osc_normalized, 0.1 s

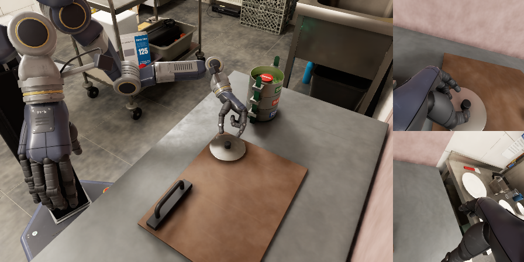R 494 30 315, 0 0 -100, 87 -48 0, 96, tips 15 -12 123, 21 106 124, 4 106 125, -13 107 122, -28 104 102. L 415 517 62, 43 -67 -60, -84 -54 0, 24, tips 15 -19 124, 15 -74 126, 6 -43 74, -10 -40 66, -22 -39 59. Base. Camera 890 1 738, -56 44 -70, 62 78 -1

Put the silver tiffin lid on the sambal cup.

[0.000, 0.000, 0.000, 0.000, 0.000, 0.000, -1.00, 0.000, 0.000, 0.000, 0.000, 0.000, 0.000, 0.000, 0.000, 0.000, 0.000, 0.000, 0.000, 0.000, 0.000, 0.000, 0.017, -0.023, -0.046, 0.000, 0.000, 0.000, 0.66, 0.000, 0.000, 0.000, 0.000, 0.006, 0.000, 0.000, 0.000, 0.000, 0.000, 0.000, 0.000, 0.000, 0.000, 0.000, 0.000, 0.000, 0.000]
